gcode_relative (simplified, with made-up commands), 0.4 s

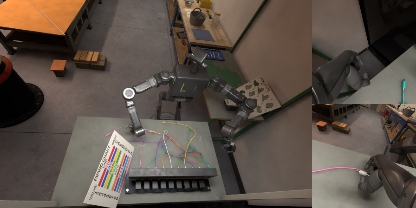R 302 -472 846, -6 -35 -93, -99 16 0, 14, tips 17 27 106, 17 68 108, 6 43 74, -10 40 66, -21 38 59. L 545 305 963, 31 -20 -93, -25 -96 12, 14, tips 17 -27 106, 17 -68 108, 6 -44 74, -10 -41 66, -21 -39 60. Base. Camera 862 -453 2057, -56 14 -81, 3 99 15

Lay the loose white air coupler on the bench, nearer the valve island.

T1 G91 G1 X-0.1 Y0.0 Z-0.3 A0.0 B0.0 C0.0 S4.9
T1 M100 (thumb) 0.2 4.0 -0.2
T1 M100 (index) 1.2 -6.8 0.0
T2 G91 G1 X0.0 Y0.0 Z0.0 A0.0 B0.0 C0.0 S14.5
